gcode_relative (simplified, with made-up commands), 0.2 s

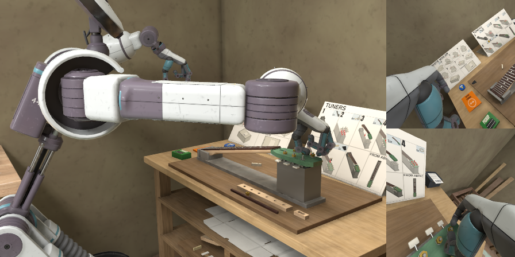R 768 -241 169, 0 -1 -100, 61 -79 0, 7, tips 24 38 133, 26 77 135, 9 55 80. L 562 517 351, 0 0 -100, -100 0 0, 42, tips 22 -16 147, 21 -101 148, 9 -55 93. Base. Camera -19 -1274 566, 33 92 -23, 94 -35 -4

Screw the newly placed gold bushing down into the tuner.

T1 G91 G1 X0.8 Y-0.1 Z-0.2 A0.2 B0.5 C13.5 S4.6
T1 M100 (thumb) 0.0 2.2 -0.1
T1 M100 (index) -0.3 -1.8 0.0
T1 M100 (middle) 0.0 1.0 4.0
